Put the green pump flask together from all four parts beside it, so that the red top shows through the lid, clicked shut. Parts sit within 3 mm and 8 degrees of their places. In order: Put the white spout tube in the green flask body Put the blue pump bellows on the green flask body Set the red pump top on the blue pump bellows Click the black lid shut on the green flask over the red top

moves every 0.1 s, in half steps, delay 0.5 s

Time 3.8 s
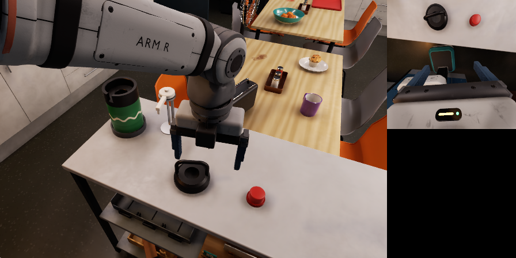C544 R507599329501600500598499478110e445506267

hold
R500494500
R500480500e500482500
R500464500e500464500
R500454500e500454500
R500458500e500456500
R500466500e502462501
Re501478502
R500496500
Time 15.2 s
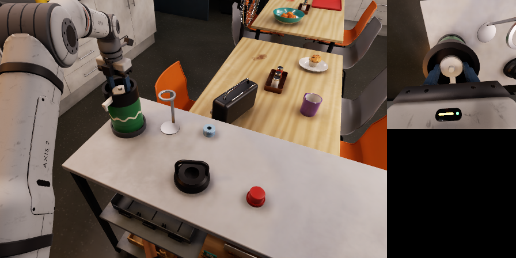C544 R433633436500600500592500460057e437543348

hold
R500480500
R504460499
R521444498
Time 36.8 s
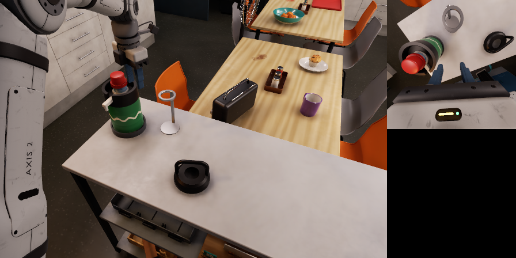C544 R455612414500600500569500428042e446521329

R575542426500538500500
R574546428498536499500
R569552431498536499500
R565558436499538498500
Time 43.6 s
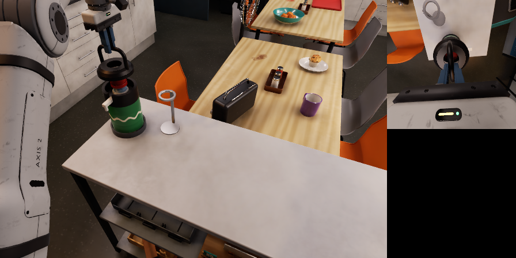C544 R433593436500600500459500409012e437536343

R498542499
R498542499
R500544500
R500542500
R500538500
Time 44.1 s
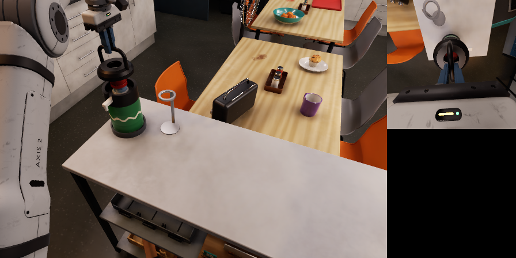C544 R432594436500600500459500409012e436536343

R501532498
R501526498
R498530499
R498532499
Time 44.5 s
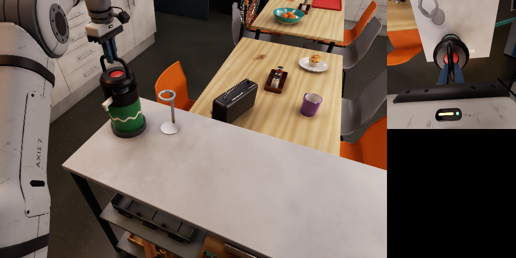C544 R432604436500600500459500409012e436537344

hold
hold
hold
R500510500
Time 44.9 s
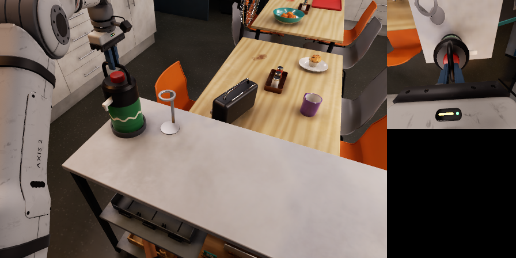C544 R432608436500600501459501409012e436537344

R501496498
R501494498
R501492498
hold
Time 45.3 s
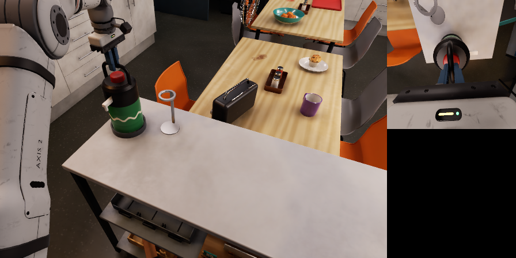C544 R432609436500600501459501409012e436537344

hold
R501494498
R501498498500500500528
hold
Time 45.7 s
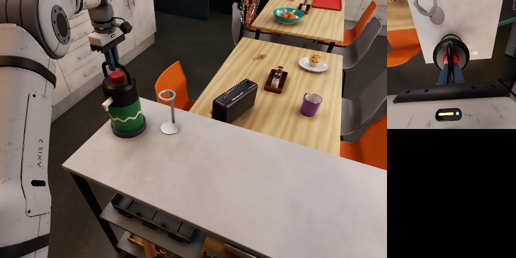C544 R432609436500600500459500409012e436537344

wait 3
R500502500
R500498500
R501482498
R501464498
